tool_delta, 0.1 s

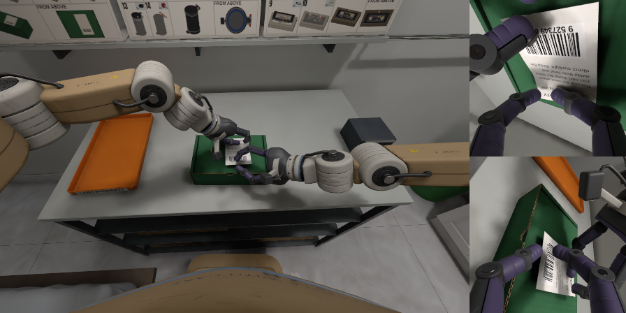R 13 425 285, -79 47 40, -12 -75 65, 11, tips 0 -14 146, 0 13 146. L 17 438 377, 51 80 32, -86 49 14, 11, tips 0 12 144, 0 -16 146. Base. Head 0 54. Camera 1312, 0 81 59, 100 0 0

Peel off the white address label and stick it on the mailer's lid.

R500500500500500500501t500500500i500500500 L504509508499501500532t500531506i500500500 B500500500 E501500
